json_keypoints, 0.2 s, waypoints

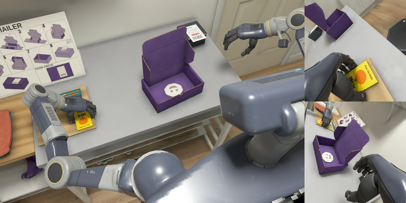R 486 -274 1017, 15 21 -97, 58 77 26, 58, tips 15 10 124, 21 83 125, 4 83 125, -12 84 122, -27 86 109. L 520 388 824, 1 0 -100, -2 100 0, 68, tips 15 -6 124, 21 -87 125, 4 -91 125, -13 -83 122, -27 -82 111. Base. Camera -72 270 1715, 53 -17 -83, -34 -94 -2
{"right": {"points": [467.6, -298.6, 1132.5, 463.6, -304.0, 1006.5, 508.8, -243.8, 1026.6], "thumb": [15.0, 10.4, 124.0], "index": [21.1, 83.3, 125.1], "middle": [4.2, 83.3, 124.8], "ring": [-12.4, 84.2, 121.7], "little": [-27.3, 85.5, 109.0]}, "left": {"points": [518.9, 387.4, 943.7, 518.9, 431.9, 823.9, 520.3, 344.1, 823.5], "thumb": [14.9, -6.2, 124.3], "index": [21.0, -87.4, 125.4], "middle": [4.0, -90.7, 125.4], "ring": [-12.8, -83.3, 121.5], "little": [-26.5, -82.3, 111.0]}, "base": [0.0, 0.0, 0.000]}

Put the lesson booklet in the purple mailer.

{"right": {"points": [468.0, -298.2, 1132.4, 464.1, -303.5, 1006.5, 509.1, -243.5, 1026.5], "thumb": [14.8, 11.0, 124.1], "index": [20.8, 82.6, 125.1], "middle": [4.2, 83.2, 124.8], "ring": [-12.3, 84.2, 121.8], "little": [-27.4, 85.5, 109.0]}, "left": {"points": [519.5, 388.2, 947.3, 518.7, 422.2, 827.5, 520.5, 355.1, 827.2], "thumb": [15.9, -20.2, 124.3], "index": [21.0, -80.4, 125.4], "middle": [4.0, -86.7, 125.4], "ring": [-12.7, -82.8, 121.5], "little": [-27.9, -86.3, 109.0]}, "base": [0.2, 0.0, 0.000]}
